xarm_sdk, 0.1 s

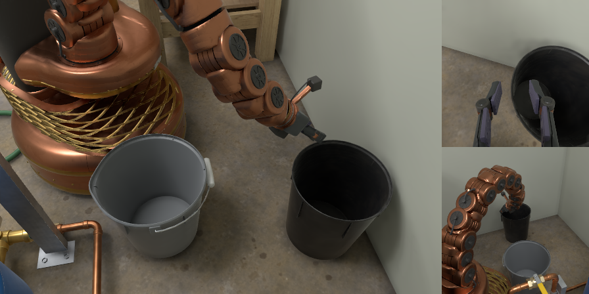R 687 111 336, 39 60 -70, 89 -45 11, 44. Camera 836 -509 991, -36 53 -77, 83 56 0
arm.set_servo_cartesian([687.0, 111.3, 336.1, 171.3, -44.7, 69.1])
arm.set_gripper_position(388)

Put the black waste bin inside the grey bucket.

arm.set_servo_cartesian([687.0, 111.3, 317.0, 171.3, -44.7, 69.1])
